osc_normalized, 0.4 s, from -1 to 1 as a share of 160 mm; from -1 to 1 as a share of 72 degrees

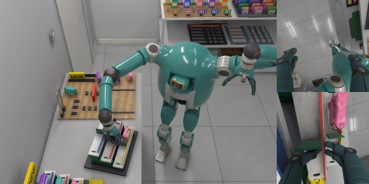R 585 -261 132, -2 16 -99, -14 98 16, 7, tips 0 -12 144, 12 12 145, -12 12 146. L 279 323 522, 0 0 -100, 0 -100 0, 126, tips 0 75 145, 12 -74 147, -12 -74 147. Base. Camera 1383 233 1543, -63 -27 -73, -37 93 -1

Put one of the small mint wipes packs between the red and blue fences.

[-0.001, 0.002, 0.150, 0.000, 0.000, 0.000, 0.82, 0.000, -0.012, 0.007, 0.000, 0.009, 0.005, 0.000, 0.008, 0.007, 0.000, 0.000, 0.000, 0.000, 0.000, 0.000, -1.00, 0.000, 0.000, 0.000, 0.000, 0.000, 0.000, 0.000, 0.000, 0.000, 0.000, 0.000, 0.000]
